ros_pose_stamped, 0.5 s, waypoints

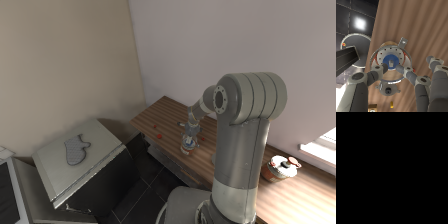R 506 92 167, 6 -2 -100, 98 -21 6, 19, tips 0 -22 175, 30 98 175, 0 20 178, -30 100 174. Base. Camera 21 171 883, 71 13 -69, 18 -98 0
pose: {position: {x: 0.5064, y: 0.0923, z: 0.1672}, orientation: {x: 0.778, y: 0.627, z: 0.016, w: 0.026}}
gripper: {position: 0.0187}
thumb: {thumb_x: 0.0000, thumb_y: -0.0223, thumb_z: 0.1754}
index: {index_x: 0.0303, index_y: 0.0975, index_z: 0.1747}
middle: {middle_x: 0.0000, middle_y: 0.0197, middle_z: 0.1778}
ring: {ring_x: -0.0303, ring_y: 0.0997, ring_z: 0.1744}
base: {forward: 0.0000, left: 0.0000, turn_left: 0.000}

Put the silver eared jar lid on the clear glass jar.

pose: {position: {x: 0.5058, y: 0.0923, z: 0.1921}, orientation: {x: 0.778, y: 0.627, z: 0.014, w: 0.020}}
gripper: {position: 0.0240}
thumb: {thumb_x: 0.0000, thumb_y: -0.0247, thumb_z: 0.1753}
index: {index_x: 0.0303, index_y: 0.1245, index_z: 0.1575}
middle: {middle_x: 0.0000, middle_y: 0.0227, middle_z: 0.1777}
ring: {ring_x: -0.0303, ring_y: 0.1238, ring_z: 0.1583}
